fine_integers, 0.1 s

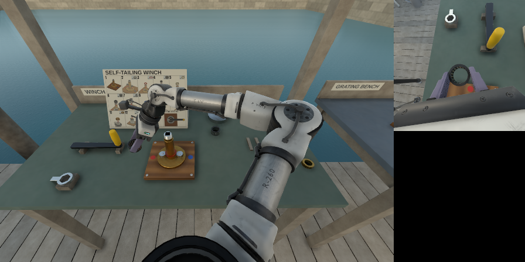R 675 182 140, -10 57 -82, 98 18 0, 46. Base. Camera 253 -9 571, 73 -7 -68, -10 -99 0
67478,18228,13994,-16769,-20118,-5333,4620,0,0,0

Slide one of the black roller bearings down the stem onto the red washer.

68237,13439,17793,-16098,-20558,-5120,3640,1,4,0
